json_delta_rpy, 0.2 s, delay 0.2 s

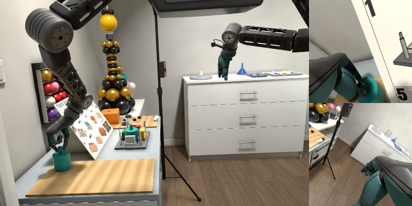R 370 -139 324, 0 0 -100, 100 -1 0, 96, tips 15 -12 123, 21 106 124, 4 106 125, -13 107 122. L 74 582 99, -2 0 -100, 52 -85 -1, 5, tips 15 -31 124, 16 -59 125, 6 -44 72, -10 -41 63. Base. Camera -834 117 476, 97 7 -22, 6 -100 -6

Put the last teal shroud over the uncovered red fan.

{"left": {"position": {"x": 3.3, "y": -11.5, "z": 13.3}, "rotation": {"roll": 0.0, "pitch": 0.0, "yaw": -2.8}, "grip": 0.00, "middle": {"middle_x": 0.0, "middle_y": -0.1, "middle_z": -1.4}, "ring": {"ring_x": 0.0, "ring_y": 0.0, "ring_z": -1.5}}}
